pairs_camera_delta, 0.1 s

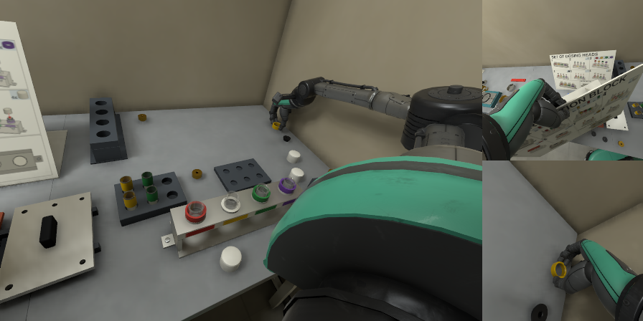R 141 -141 797, -5 70 72, -40 -67 63, 30, tips 15 24 124, 23 69 125, 6 69 125, -10 41 58, -21 41 52. L -397 -110 -74, 11 63 77, 83 37 -42, 0, tips 15 -37 124, 21 -48 125, 4 -49 123, -13 -47 121, -28 -49 109. Base. Head -52 32. Camera 391, 18 -75 -63

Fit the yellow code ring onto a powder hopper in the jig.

R: position x=+3 y=-14 z=-11 grip=-15 thumb thumb_x=+1 thumb_y=+12 thumb_z=-2 index index_x=-1 index_y=-6 index_z=-1 middle middle_x=+0 middle_y=-6 middle_z=-2 ring ring_x=-1 ring_y=+1 ring_z=-1 little little_x=+0 little_y=+1 little_z=-1 | L: position x=+0 y=+0 z=-1 thumb thumb_x=+4 thumb_y=-38 thumb_z=-21 index index_x=-3 index_y=+32 index_z=-20 middle middle_x=+0 middle_y=+4 middle_z=-2 ring ring_x=+2 ring_y=+7 ring_z=-4 little little_x=+0 little_y=+0 little_z=+0 | base forward=+0 left=+0 turn_left=+0.0
